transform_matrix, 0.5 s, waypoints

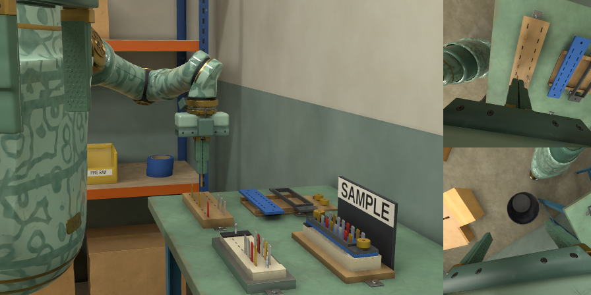R 341 -482 337, 0 0 -100, 0 100 0, 110. L 316 318 112, 0 0 -100, 92 39 -1, 0. Base. Camera 527 -879 384, -14 97 -18, 99 14 1
right matrix: -1.000 0.000 0.000 0.341 0.000 1.000 -0.001 -0.482 0.000 -0.001 -1.000 0.337; gripper: 0.110
left matrix: -0.395 0.919 -0.005 0.316 0.919 0.395 -0.005 0.318 -0.003 -0.006 -1.000 0.112; gripper: 0.000
base: 0.000 0.000 0.000

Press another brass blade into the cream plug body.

right matrix: -1.000 0.000 0.000 0.341 0.000 1.000 0.000 -0.482 0.000 0.000 -1.000 0.337
left matrix: -0.393 0.920 -0.004 0.397 0.920 0.393 0.001 0.140 0.002 -0.003 -1.000 0.112
